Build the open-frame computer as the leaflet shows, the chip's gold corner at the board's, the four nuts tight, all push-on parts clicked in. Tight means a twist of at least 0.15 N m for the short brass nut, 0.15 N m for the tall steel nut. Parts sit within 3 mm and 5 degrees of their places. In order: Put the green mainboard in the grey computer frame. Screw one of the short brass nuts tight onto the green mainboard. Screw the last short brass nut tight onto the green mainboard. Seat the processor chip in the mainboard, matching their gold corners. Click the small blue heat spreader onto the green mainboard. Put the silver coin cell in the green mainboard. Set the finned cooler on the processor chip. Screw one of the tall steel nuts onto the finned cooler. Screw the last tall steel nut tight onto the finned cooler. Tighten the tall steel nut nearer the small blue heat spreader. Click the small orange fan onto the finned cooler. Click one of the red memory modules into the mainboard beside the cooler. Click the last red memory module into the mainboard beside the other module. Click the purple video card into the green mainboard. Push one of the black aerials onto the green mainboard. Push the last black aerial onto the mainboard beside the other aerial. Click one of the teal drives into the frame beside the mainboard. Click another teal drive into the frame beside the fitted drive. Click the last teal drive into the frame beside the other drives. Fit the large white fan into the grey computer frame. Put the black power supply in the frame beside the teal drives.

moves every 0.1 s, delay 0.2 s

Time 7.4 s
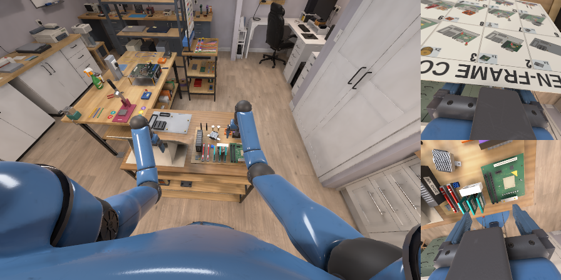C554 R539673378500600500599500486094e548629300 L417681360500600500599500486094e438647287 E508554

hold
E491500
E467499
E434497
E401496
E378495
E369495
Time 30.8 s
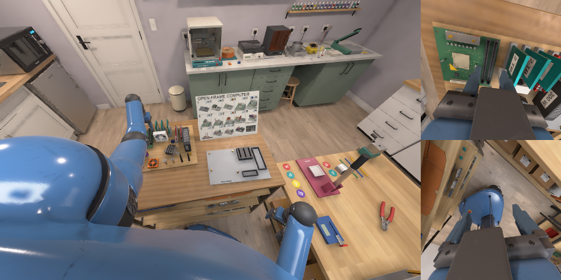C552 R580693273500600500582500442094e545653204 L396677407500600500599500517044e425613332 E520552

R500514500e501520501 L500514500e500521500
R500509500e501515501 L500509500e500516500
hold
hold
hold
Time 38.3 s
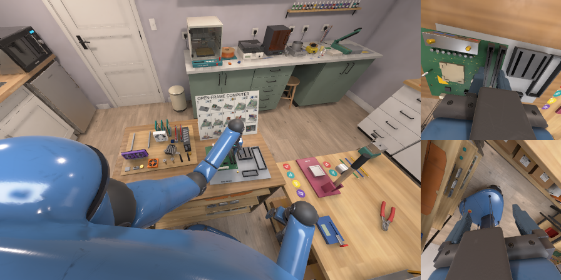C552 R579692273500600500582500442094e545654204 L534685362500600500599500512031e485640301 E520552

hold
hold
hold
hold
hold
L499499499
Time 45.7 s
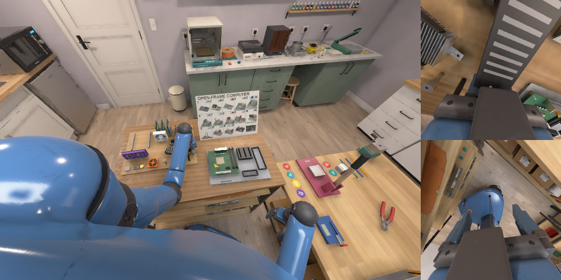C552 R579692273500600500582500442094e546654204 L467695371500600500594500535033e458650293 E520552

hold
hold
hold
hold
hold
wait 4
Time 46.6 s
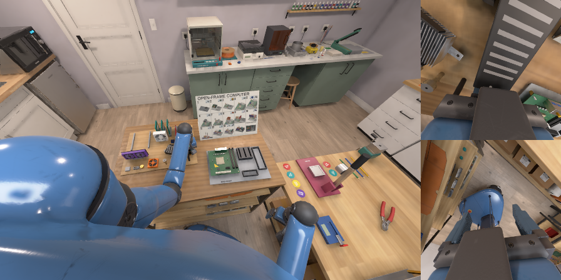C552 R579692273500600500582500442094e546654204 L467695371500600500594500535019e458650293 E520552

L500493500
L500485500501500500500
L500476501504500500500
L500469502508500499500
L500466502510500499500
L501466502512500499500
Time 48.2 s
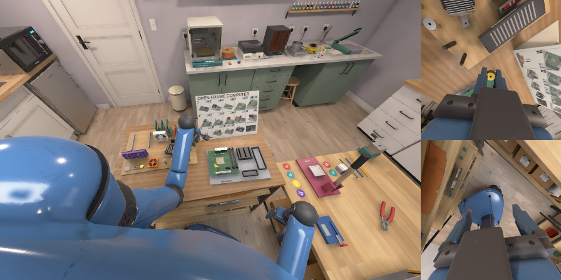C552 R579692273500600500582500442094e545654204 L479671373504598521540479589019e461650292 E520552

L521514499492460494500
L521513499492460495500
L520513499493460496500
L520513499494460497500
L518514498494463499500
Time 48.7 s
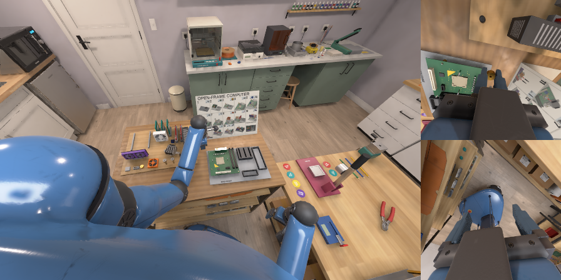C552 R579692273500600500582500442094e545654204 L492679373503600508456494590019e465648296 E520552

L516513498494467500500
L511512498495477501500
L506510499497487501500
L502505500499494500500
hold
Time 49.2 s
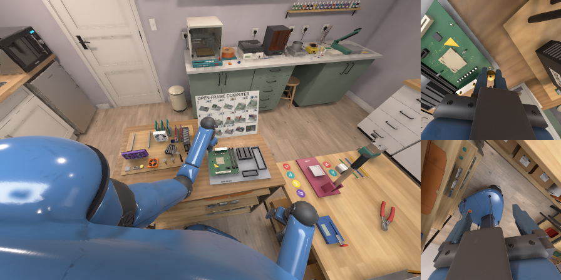C552 R579692273500600500582500442094e545654204 L498686372500600500421500562019e469646299 E520552

hold
hold
L501502500
L501505500
L500505499
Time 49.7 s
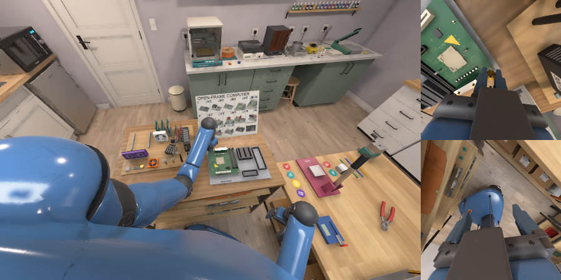C552 R579692273500600500582500442094e545654204 L498687372500600500421500561019e469646300 E520552

L500504499
L500504500
L500505500
L500505500
L500505500
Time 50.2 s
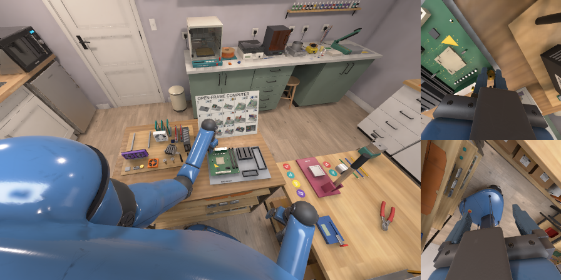C552 R579691273500600500582500442094e546654204 L498689372500600500421500561019e469646299 E520552

hold
L500502499
hold
hold
L501502499499523500500
L501502499499546500500
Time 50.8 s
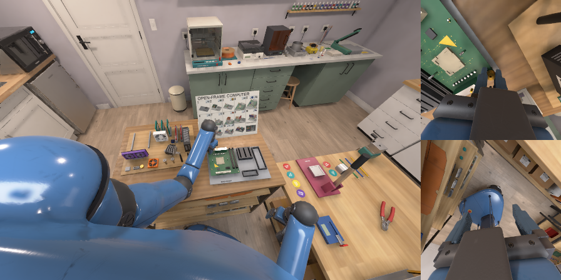C552 R579692273500600500582500442094e546654204 L498690372500600501421500562018e469646299 E520552

L501502499500553500500
L501502499500554500500
R501500500 L501502499499554500500
L501502499499554500500
L501502498500554500500
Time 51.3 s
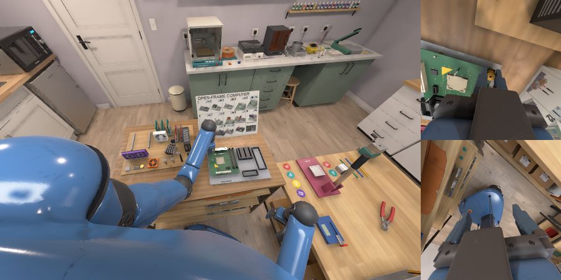C552 R580692273500600500582500442094e546654204 L498690372500600500505500600018e469646299 E520552

L501502498500554500500
L500502498499554500500
L500502499499554500500
L500502499500554500500
L500501499500555500500
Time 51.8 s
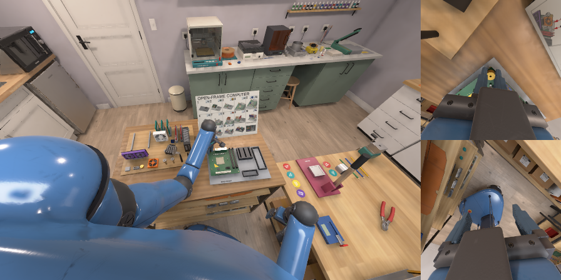C552 R580692273500600500582500442094e546654204 L498690372500600500583499556018e469646299 E520552

L500501498499554501500
L500501498500554501500
L500501498500554500500
L500501499499554500500
L500501499499554501500
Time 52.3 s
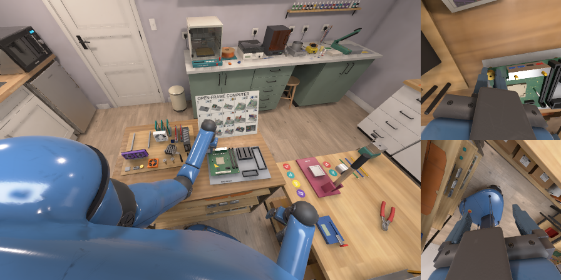C552 R580692273500600500582500442094e546654204 L498690372500600501590500457018e469646299 E520552

L500501499500554500500
L500501499500554500500
L500501498500554501500
L500501498500554500500
L500501499500554500500
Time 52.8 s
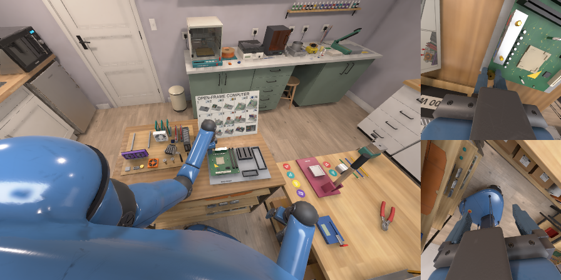C552 R580692273500600500582500442094e545654204 L498690372500600500509500400018e469646299 E520552

L500501499500553500500
L500501499500554500500
L500501499500554500500
L500501498500554500500
L500501498500554500500
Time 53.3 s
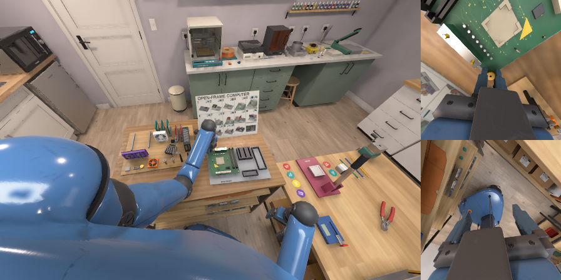C552 R580692273500600500582500442094e545654204 L498690372500600500419500442018e469646299 E520552

L500501498500550500500
L500501498500530500500
L500501499500511500500
hold
hold
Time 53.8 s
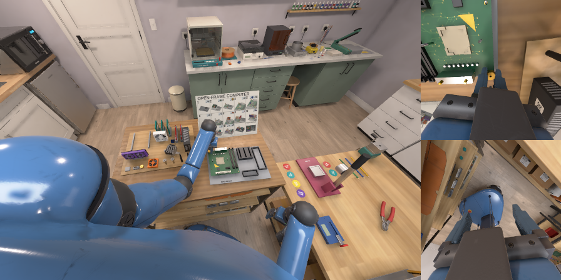C552 R580692273500600500582500442094e545654204 L498690372500600500401500516018e469646299 E520552

L500501498500499500512
hold
hold
hold
hold
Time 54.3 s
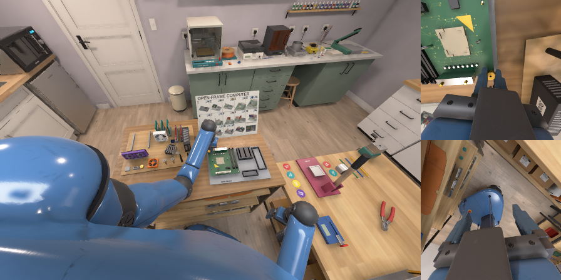C552 R580692273500600500582500442094e545654204 L498690372500600500401500517023e469646299 E520552

L500500500500500500500
L500499501500496500500
L500499501500477500500
L500500500500457500500
L500500500500449500500
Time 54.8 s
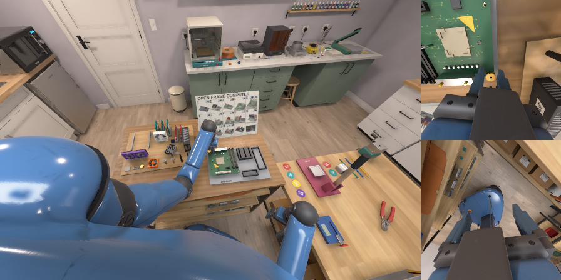C552 R580692273500600500582500442094e545654204 L498691372500600500400500501030e469646299 E520552

L500500500500448500500
L500499500500447500500
L500499500500447500500
L500500500500447500500
L500500500500447500500
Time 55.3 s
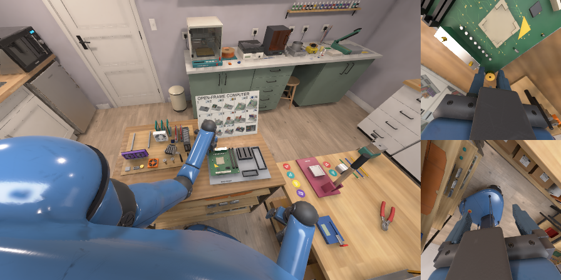C552 R580692273500600500582500442094e545654204 L498691372500600500446500416030e469646299 E520552

L500500499500447500500
L500500499500447500500
L500500500500447500500
L500499500500448500500
L500499500500448500500
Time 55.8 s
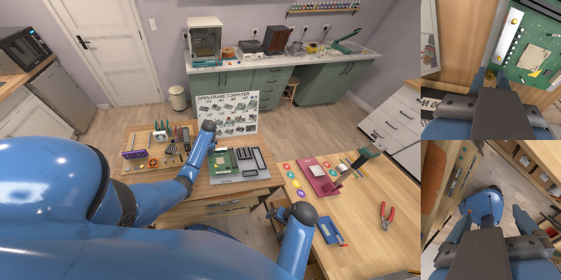C552 R580692273500600500582500442094e545654204 L498691372500600500553500415030e469646299 E520552

L500500500500447500500
L500500500500447500500
L500500500500447500500
L499500500500447499500
L499500500500447499500
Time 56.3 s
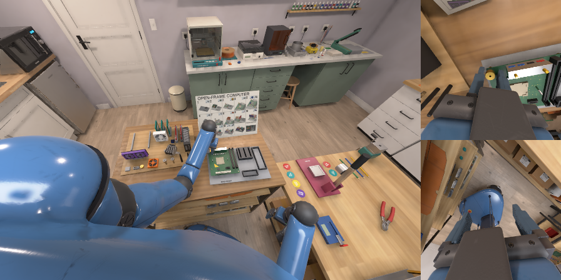C552 R580692273500600500582500442094e545654204 L498691372500600500600500490030e469646299 E520552

L500500500500447500500
L501499500500447500500
L500499500500447500500
L500500499500447500500
L500500499500447500500
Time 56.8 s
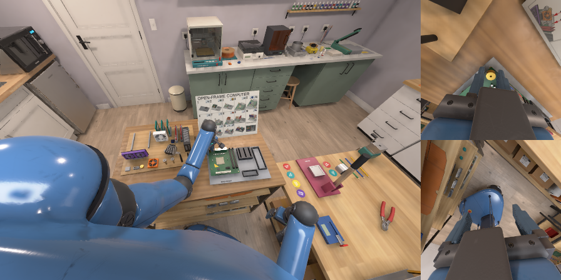C552 R580692273500600500582500442094e545654204 L498691372500600500551500586030e469646299 E520552

L500500500500448500500
L500500500500448500500
L500500500500451500500
L500499500500470500500
L500499500500490500500
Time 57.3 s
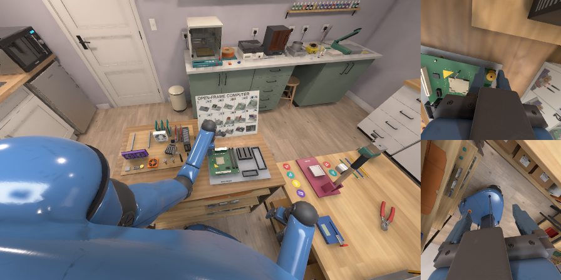C552 R580692273500600500582500442094e545654204 L498691372500600500460500592030e469646299 E520552

hold
L500500500500500500470
hold
hold
hold
hold
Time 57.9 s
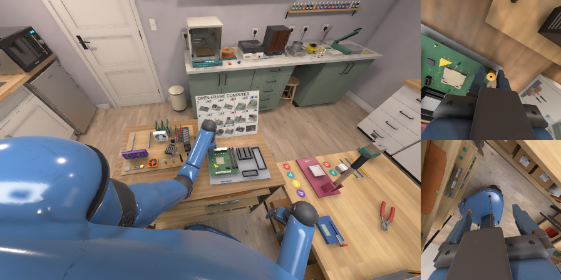C552 R580692273500600500582500442094e545654204 L498691372500600500456500590019e469646299 E520552

hold
L500500499500504500500
L500500499500523500500
L500500499500543500500
L500500499500552500500
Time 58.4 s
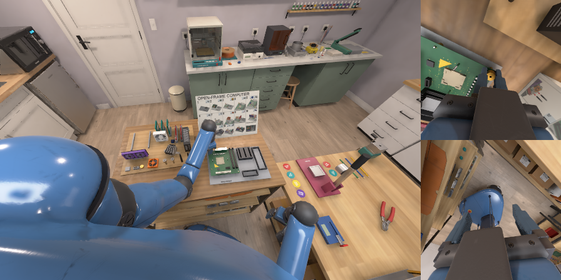C552 R580692273500600500582500442094e545654204 L498691372500600500480500598018e469646299 E520552

L500500499500553500500
L500500499500553500500
L500500499500553500500
L500500499500553500500
L500500499500553500500
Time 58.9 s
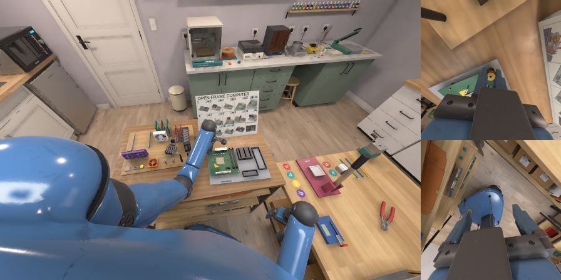C552 R580692273500600500582500442094e545654204 L498691372500600500573500568018e469646299 E520552

L500500498500553500500
L500500498500553500500
L500500499499553500500
L500500499499553500500
L500500499500553500500
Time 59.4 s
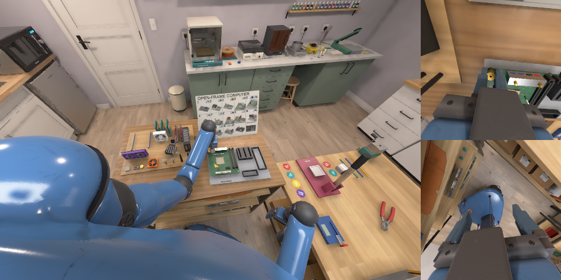C552 R580692273500600500582500442094e545654204 L498691372500600500599500483018e469646299 E520552

L500499499500553500500
L500499499500553500500
L500499499500553500500
L500499499500553500500
L501499499500553500500
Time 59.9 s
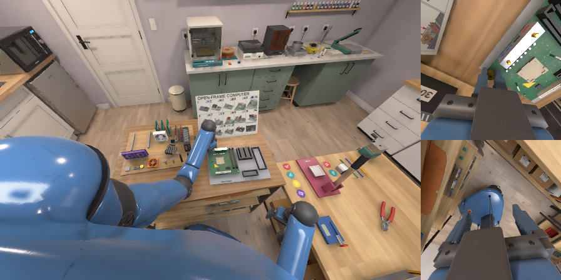C552 R580692273500600500582500442094e545654204 L498691372500600500527500404018e469646299 E520552

L501499499500553500500
L501499499500553500500
L500499498500553500500
L500499498500553500500
L500499498500553500500
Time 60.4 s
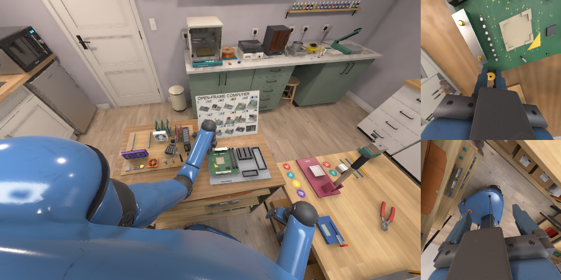C552 R580692273500600500582500442094e546654204 L498691372500600500440500420018e469646299 E520552

L500499498500553500500
L500499498500553500500
L500499498500549500500
L500499498500530500500
L500499498500510500500
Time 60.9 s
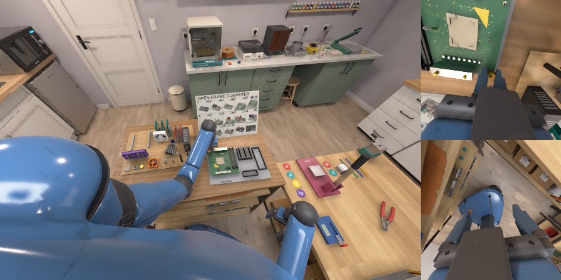C552 R580692273500600500582500442094e545654204 L498691372500600500401500513018e469646299 E520552

hold
hold
L500499498500500500512
hold
hold
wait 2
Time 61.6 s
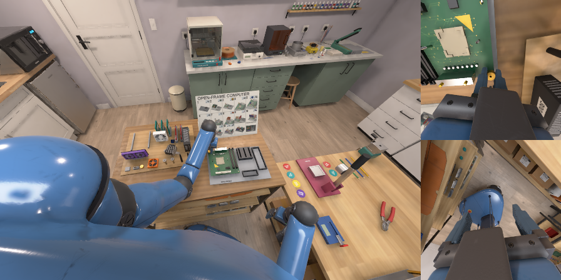C552 R580692273500600500582500442094e545654204 L498691372500600500402500517019e469646298 E520552

hold
L500500501500496500500
L500500501500477500500
L500500500500457500500
L500500499500449500500
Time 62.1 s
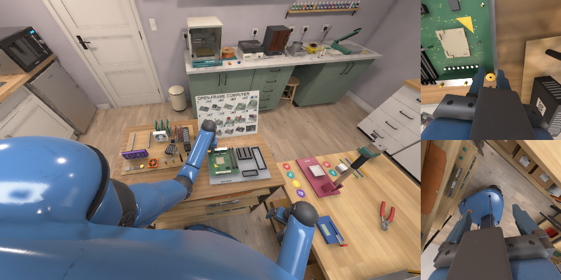C552 R580692273500600500582500442094e545654204 L498691372500600500400500510030e469646299 E520552

L500499499500447500500
L500499500500447500500
L500500500500447500500
L500500500500447500500
L500500500500447500500
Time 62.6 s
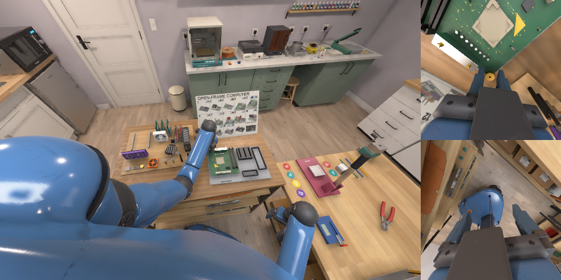C552 R580692273500600500582500442094e545654204 L498691372500600500437500422030e469646299 E520552

L500499500500447500500
L500499500500447500500
L500500500500447500500
L500500500500447500500
L500500500500447500500
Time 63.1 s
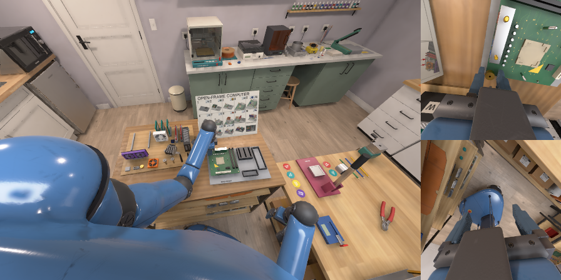C552 R580692273500600500582500442094e545654204 L498691372500600500544500410030e469646299 E520552

L500500500500447500500
L499500500500447500500
L499499500500447500500
L500499500500447500500
L500500500500447500500
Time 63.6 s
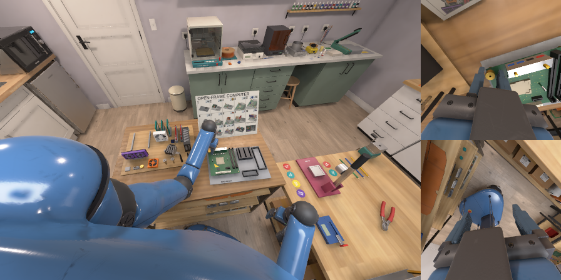C552 R580692273500600500582500442094e545654204 L498691372500600500598500481030e469646299 E520552

L500500499500447500500
L500500500500447500500
L500500500500448500500
L500499500501448500500
L500499500501447500500
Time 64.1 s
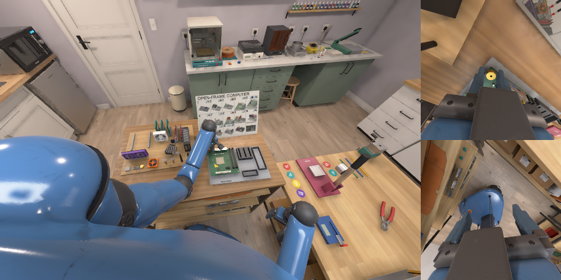C552 R580692273500600500582500442094e545654204 L498691372500600499567501574030e469646299 E520552

L500500499500447500500
L500500500500447500500
L500500500500451500500
L500500500500470500500
L500500500500490500500
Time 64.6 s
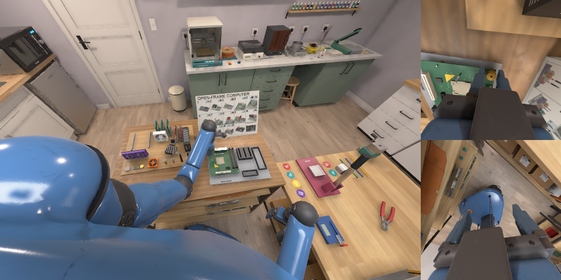C552 R580692273500600500582500442094e545654204 L498691372500600500465500594030e469646299 E520552

hold
L500499500500500500470
hold
hold
hold
hold
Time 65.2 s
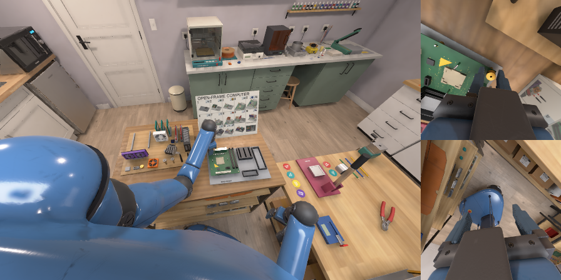C552 R580692273500600500582500442094e545654204 L498691372500600500456500590019e469646299 E520552

L500500499
L500500499500504500500
L500500499500523500500
L500500499500543500500
L500500499500551499500
